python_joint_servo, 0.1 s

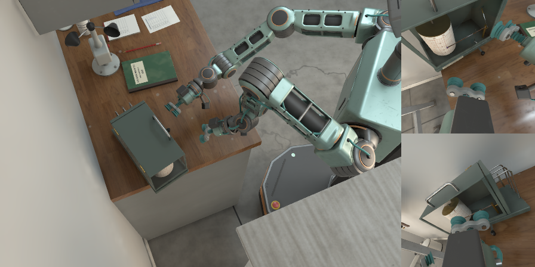R joints 79 -1 66 56 -19 -6 -65, 680 208 150, 41 91 -11, 83 -42 -38, 40. L joints 124 -5 20 125 50 39 38, 542 230 112, 72 27 -64, 22 -96 -16, 40. Torso joints 783. Camera 286 795 1493, 18 -37 -91, -92 -39 -2
right.servo_j([1.373, -0.017, 1.157, 0.982, -0.339, -0.099, -1.139])
right.gripper.move(0.040)
left.servo_j([2.160, -0.093, 0.353, 2.187, 0.866, 0.681, 0.657])
left.gripper.move(0.040)
torso.move(0.783)

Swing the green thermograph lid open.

right.servo_j([1.345, -0.083, 1.125, 0.905, -0.349, -0.009, -1.202])
left.servo_j([2.155, -0.107, 0.354, 2.180, 0.881, 0.671, 0.675])
